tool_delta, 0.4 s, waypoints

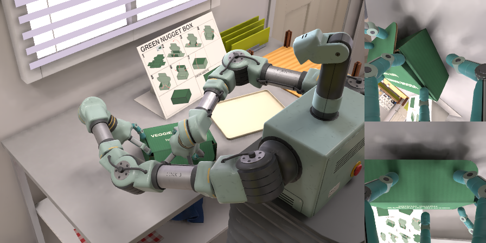R -8 1079 1175, -16 83 53, -95 -28 14, 98, tips 0 -56 147, 52 28 147, -48 28 147. L -142 1083 1197, 56 81 19, -76 59 -27, 77, tips 0 46 146, 40 -22 146, -40 -26 147. Base. Camera 1164, 0 63 78, 100 0 0

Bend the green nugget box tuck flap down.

R483510503500500501496t500500500i490502500m500500500 L500505508498500501484t500500500i497512500m500503499 B500500500
